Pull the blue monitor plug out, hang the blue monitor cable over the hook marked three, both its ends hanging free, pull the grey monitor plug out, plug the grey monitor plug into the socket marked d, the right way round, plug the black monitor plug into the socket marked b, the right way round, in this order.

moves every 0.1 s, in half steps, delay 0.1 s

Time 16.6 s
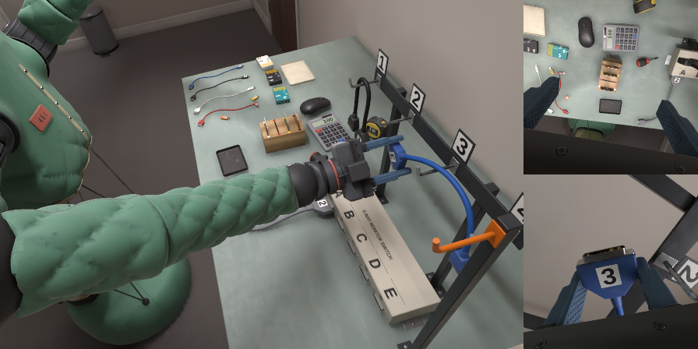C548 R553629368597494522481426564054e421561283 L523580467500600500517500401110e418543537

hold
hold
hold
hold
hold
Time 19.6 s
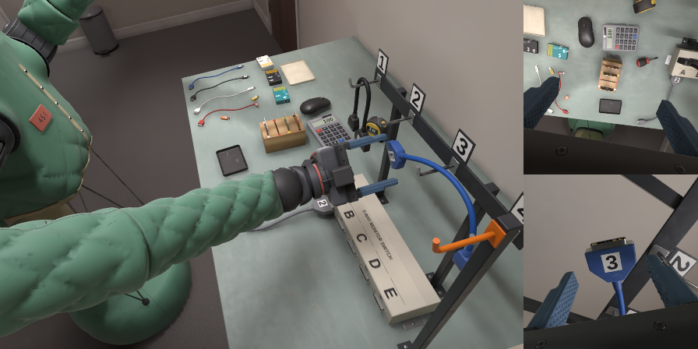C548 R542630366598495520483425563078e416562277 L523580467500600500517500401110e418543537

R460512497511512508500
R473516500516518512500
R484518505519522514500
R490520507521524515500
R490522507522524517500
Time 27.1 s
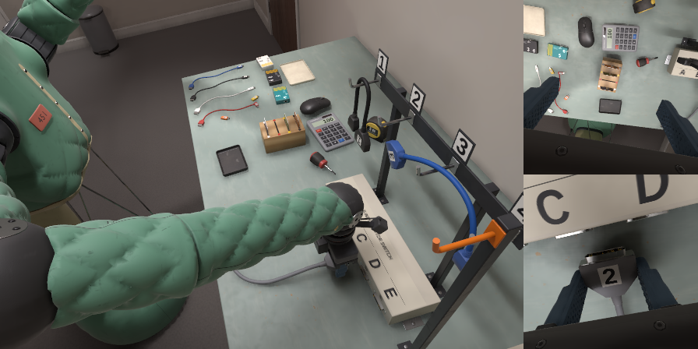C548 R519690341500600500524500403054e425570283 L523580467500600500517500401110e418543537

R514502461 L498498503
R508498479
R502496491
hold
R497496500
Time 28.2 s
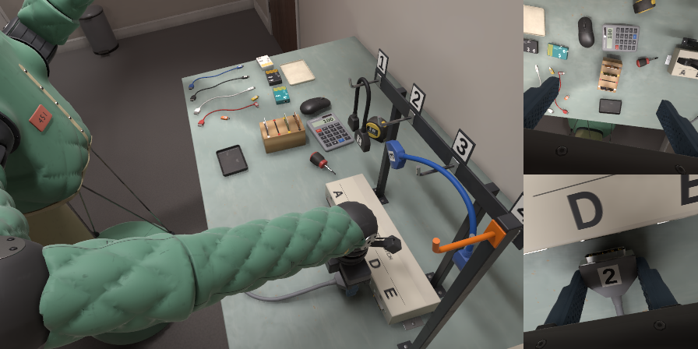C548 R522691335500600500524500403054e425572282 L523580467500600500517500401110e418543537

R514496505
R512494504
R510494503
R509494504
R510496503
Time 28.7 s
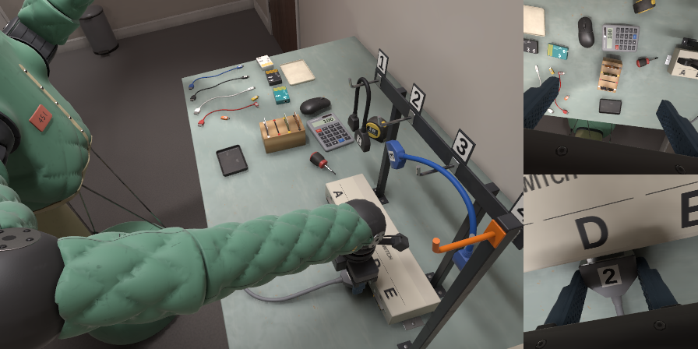C548 R526691335500600500525500403054e427572284 L523580467500600500517500401110e418543537

R514496505
R518496506
R518496506
R519496504501498496500
R515496504 L499500502
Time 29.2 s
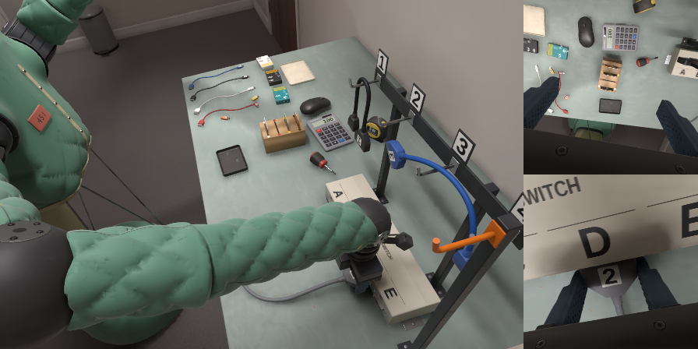C548 R527691336498600500525500403054e429573286 L523580467500600500517500401110e418544537

hold
R509496504
R503496502 L499498502
R497496500
R493496500
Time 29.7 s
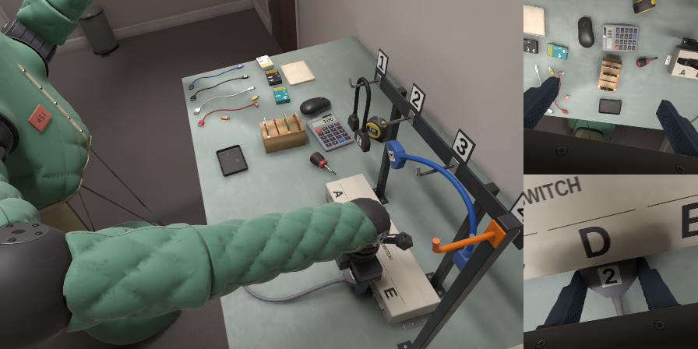C548 R527691336500600500525500403054e429572285 L524581467500600500517500401110e418544537

L493494502
R493496502
L495494504
R493496500 L494496501
R493496500500500500510
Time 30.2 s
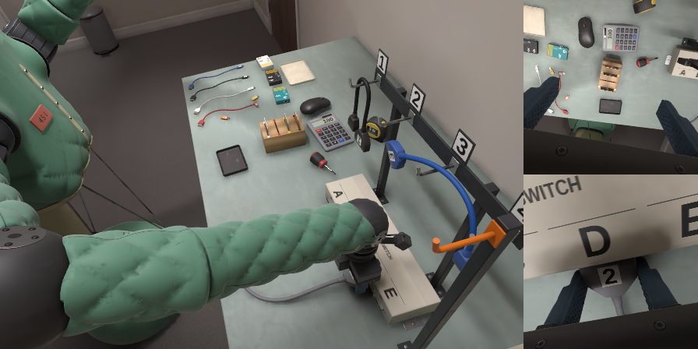C548 R527692336501600500525500403054e428572284 L523580467500600500517500401110e418543537

R494496501499500502508 L496496502
R496494502 L498496503
R500494503500500500500
hold
hold
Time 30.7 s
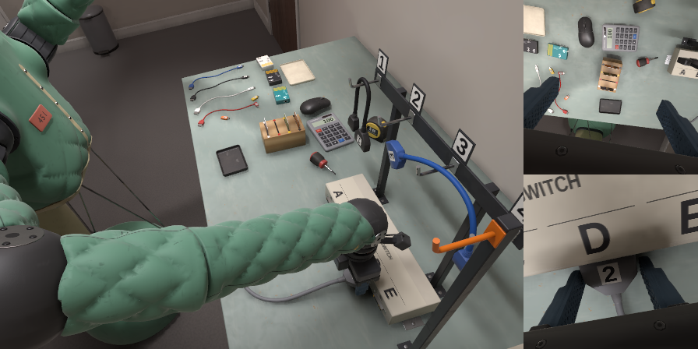C548 R527691336500600500525500403062e428572284 L523580467500600500517500401110e418544537

R500494503 L496498502
R499486502
R496474502 L496496502
R494462508502500494500
R492454517502500487500
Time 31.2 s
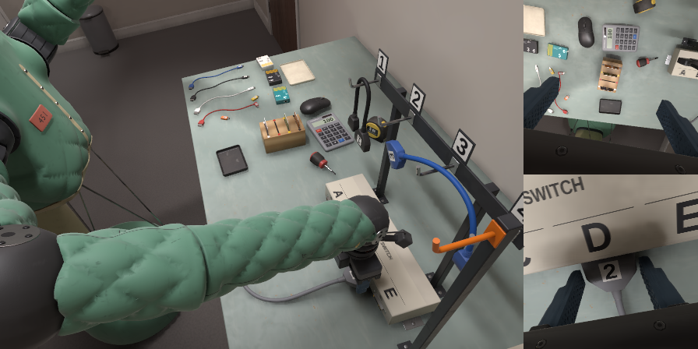C548 R527687336502600501525500403062e426570283 L523580467500600500517500401110e418544537

R490456527504500481500
R491458538506500475500
R492464544507500468500
R491472548508500466500
R491474553510500463500
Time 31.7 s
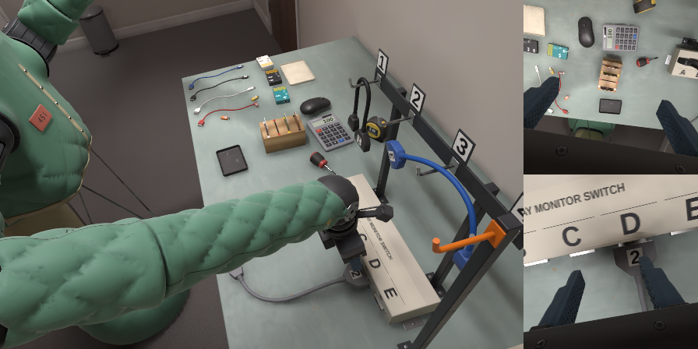C548 R525678346527596506525499403062e418564278 L523580467500600500517500401110e418544537

R492474551510500463500
R490474550509500464500
R489472552509500464500e497514490
R489472552509500464500e499534482
R491472553510500463500
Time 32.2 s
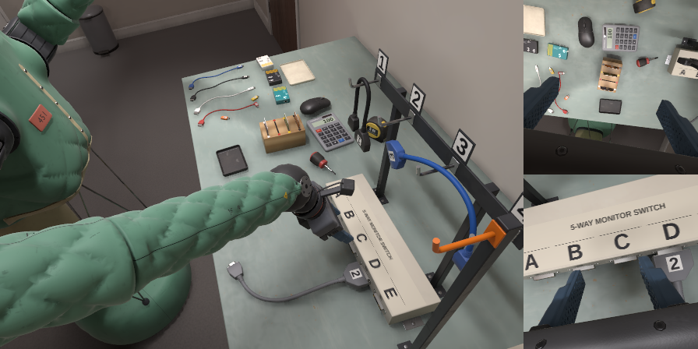C548 R523671360557581514524499403062e413565273 L523580467500600500517500401110e418544537

R496472552510500463500e508550486
R501470553509500462500e517538500
R507468555507500463500e528524513
R510468557509500464500e536520522
R510470557510500463500e540518527
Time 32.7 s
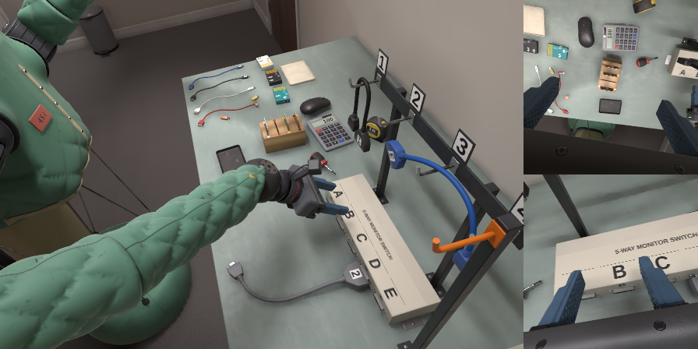C548 R524664375581556520524500403062e416573272 L523580467500600500517500401110e418544537

R509468554509498462500e544514535
R509466554509498462500e548508543
R509466554510500463500e553502552
R508470556509500464500e560498564
R508468556507500463500e560494570
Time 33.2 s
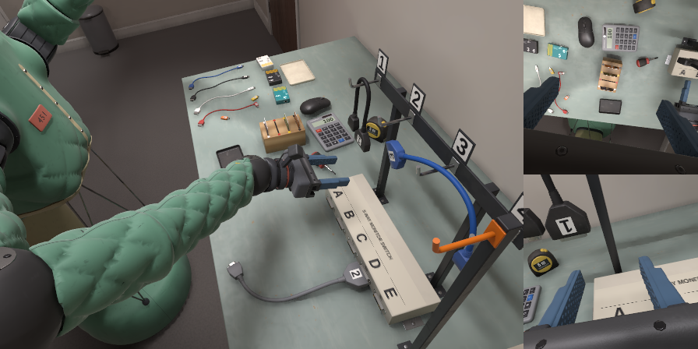C548 R527656390594523524524500403062e427573283 L523580467500600500517500401110e418544537

R506470549507500468500e552504558
R503474540507500473500e547508557
R503480527505500479500e537498547
R498486519502500487500e529498541
R497492510e520502527
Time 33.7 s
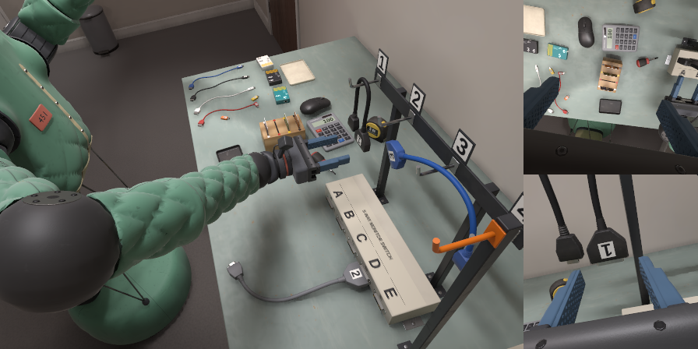C548 R529651399597501525525500403062e435571295 L523580467500600500517500401110e418544537

Re512506514
hold
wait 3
R500498500
hold
hold
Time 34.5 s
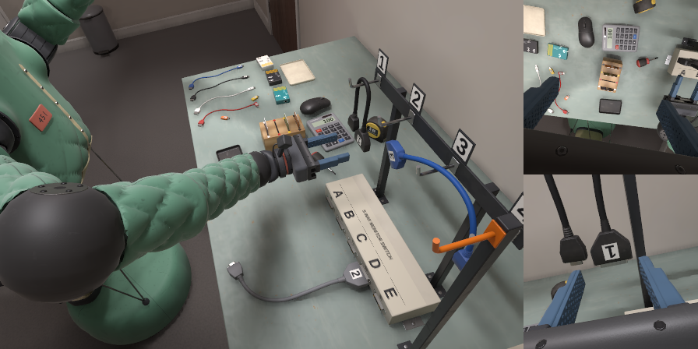C548 R529651399597500524524500403062e436571295 L523580467500600500517500401110e418544537

hold
R503482500501500498500
R512464501
R526446502
R538436503502500501500e499472514
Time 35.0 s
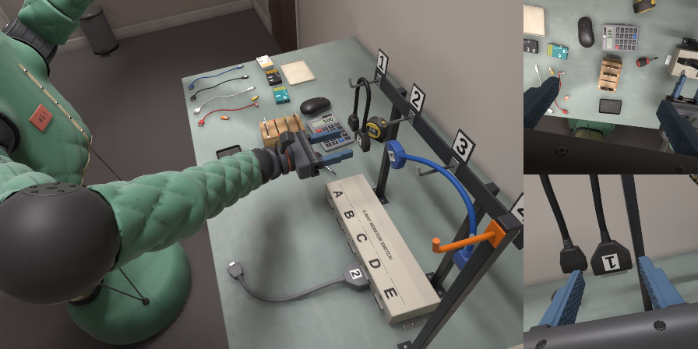C548 R532645399597500524524500403062e434568295 L523580467500600500517500401110e418544537

R542452507e508480523
R544474511e519498529
R534502508e526514529
R520516507
R505522506
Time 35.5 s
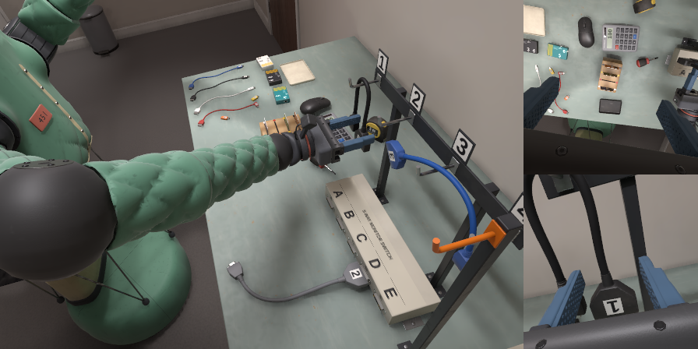C548 R543641401597500524524501403062e436565299 L523580467500600500517500401110e418544537

R497522508
R493522510
R494520508
R496518505
R498514503
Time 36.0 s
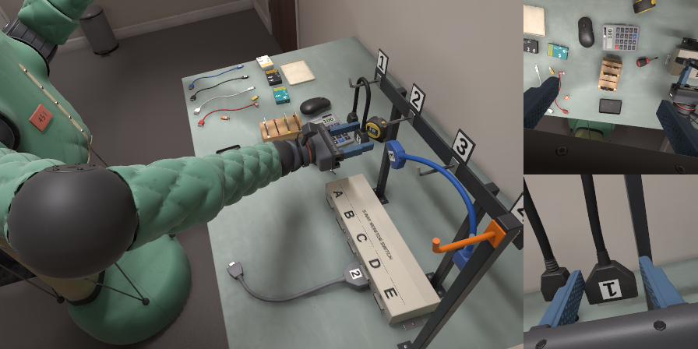C548 R542647402597500524524501403062e439570301 L523580467500600500517500401110e418544537

hold
hold
R496494502500500500479
hold
hold
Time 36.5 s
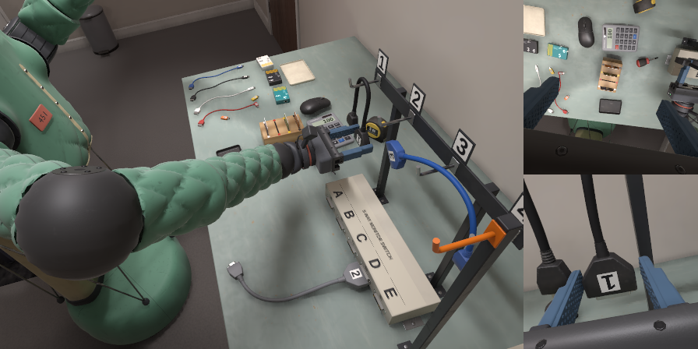C548 R542648402597500524524502403054e439570301 L523580467500600500517500401110e418544537

hold
hold
hold
hold
R497490500
R497480500
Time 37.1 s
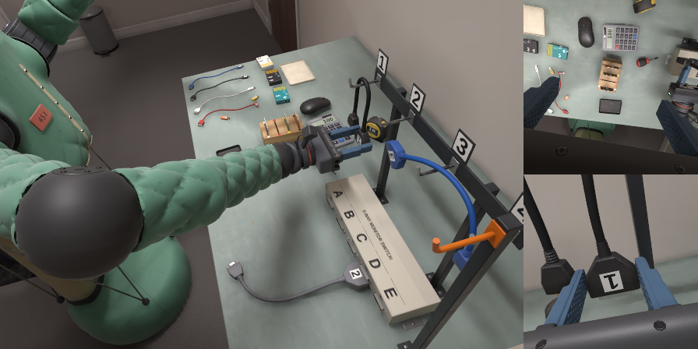C548 R542648402597500524524502403054e439570301 L523580467500600500517500401110e418544537

R494466501e500488507
R489456502e495480504
R477454498e489482494
R463456493e484486485
R447472488e481492476
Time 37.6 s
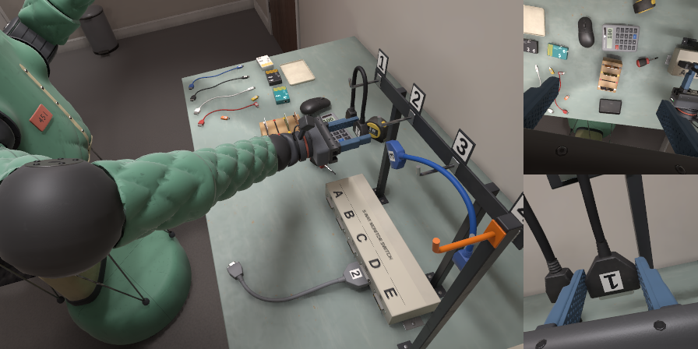C548 R539639402597500525524501403054e434564297 L523580467500600500517500401110e418544537

R438486486497498500500e481496476
R437494488489496502500e482490481
R443502490482494504500e481484486
R453504493476490505500e482474494
R462506494471488509500
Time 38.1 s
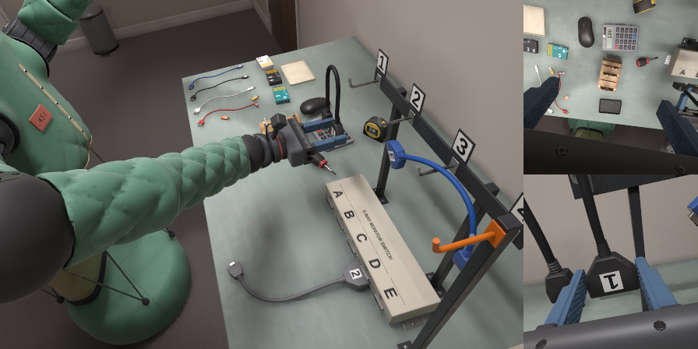C548 R523638398596505528528493404054e426558290 L523580467500600500517500401110e418544537

R468504496468488509500
R470506497466486509500
R472508494466486509500
R475506494466488509500e485468506
R480506490466488509500e486480502
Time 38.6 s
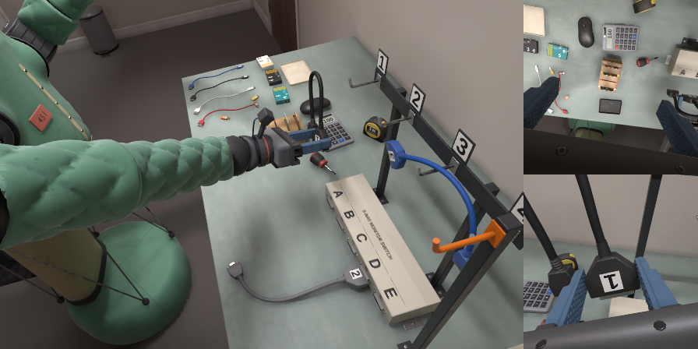C548 R516640396591522536542467415054e419545291 L523580467500600500517500401110e418544537

R485508486466486509500e487484498
R488506486466486509500e488486499
R489506484466488509500e492484504
R492508484466488509500e496480512
R492504484466486509500e497472520
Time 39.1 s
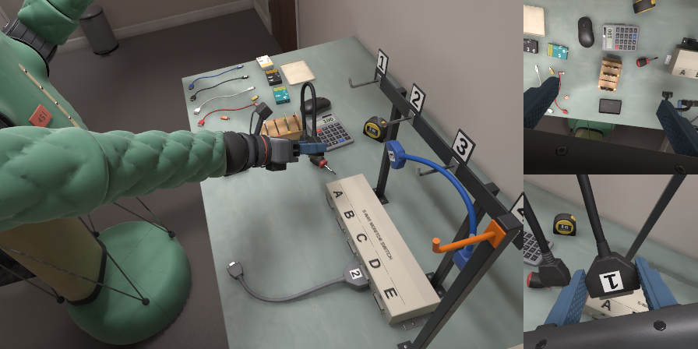C548 R512643392583542536555446436054e413539290 L523580467500600500517500401110e418544537

R490506483466486509500e499466529
R492506481466488509500e501462538
R493506482466488509500e504458548
R492504481466486509500e506452559
R492504481466486509500e507450568
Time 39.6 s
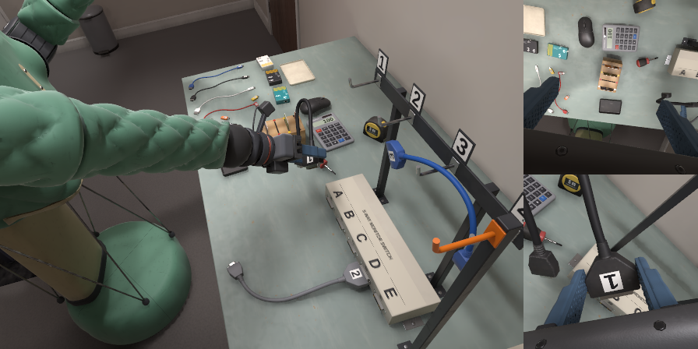C548 R511646387575559530566435463054e409526298 L523580467500600500517500401110e418544537

R490504480466488509500e510450574
R490504480466488509500e511462566
R493504480466488509500e513484540
R493504480466488509500e516500519
R492506477466486509500e518506513
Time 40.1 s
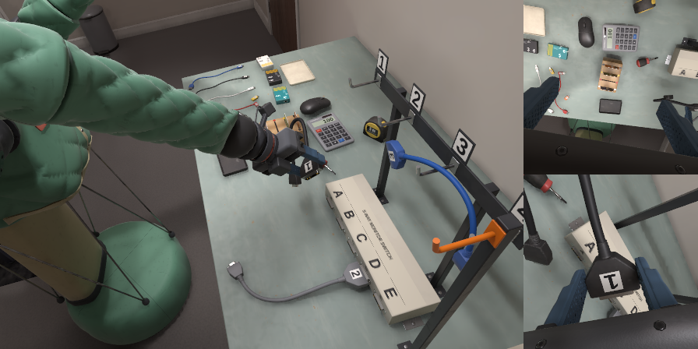C548 R509648381566573517575434493054e408518309 L523580467500600500517500401110e418544537

R491506478467484511500e519506514
R492508481470482510500e521508515
R495508486474478508500e521508515
R498512486478474509500e522512511
R501516486483468510500e522524494
